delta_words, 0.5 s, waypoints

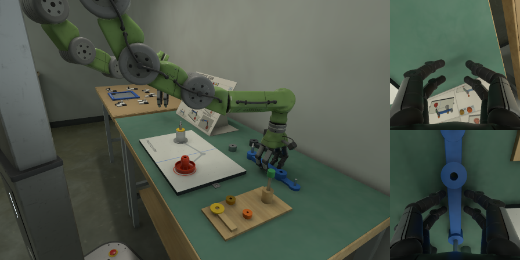R 293 442 732, 0 100 0, -90 0 -44, 33, tips 19 -24 147, 18 25 147, -18 25 146, -18 -25 147. L -182 362 1293, 1 100 0, 2 0 100, 38, tips 18 27 147, 18 -27 147, -18 -27 147, -18 27 147. Base. Camera 461, 1 38 93, 100 -2 0

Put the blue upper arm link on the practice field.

R down 2 tipaway 0 close 12t500507499i500493500m500496501r500506499 L right 0 tipaway 0 close 1i500500500m500500500r500500500 B500500500
